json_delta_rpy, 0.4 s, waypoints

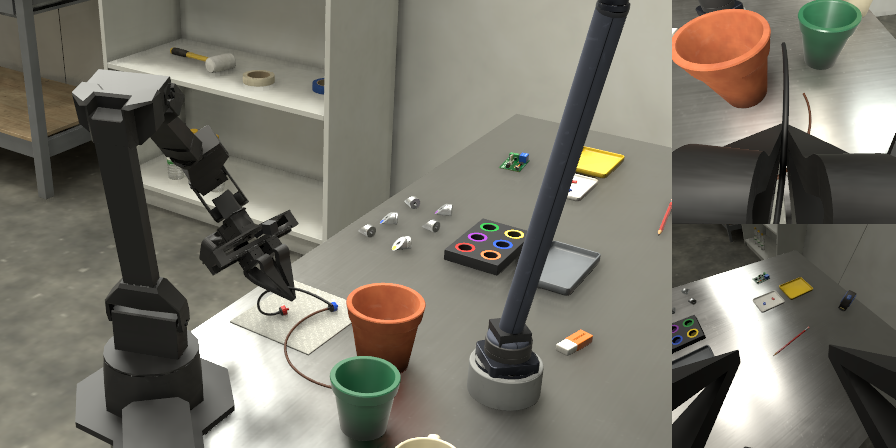R 261 -480 327, 74 9 -66, 22 -97 11, 66. L 146 276 96, -56 -48 -68, -58 81 -9, 0. Camera -1068 473 807, 88 -19 -44, -20 -98 2

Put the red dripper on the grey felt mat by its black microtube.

{"right": {"position": {"x": 0.1, "y": -0.3, "z": 0.0}, "rotation": {"roll": -0.1, "pitch": 0.0, "yaw": -0.1}}, "left": {"position": {"x": -28.7, "y": 15.0, "z": -34.2}, "rotation": {"roll": 1.2, "pitch": -2.7, "yaw": 0.1}}}
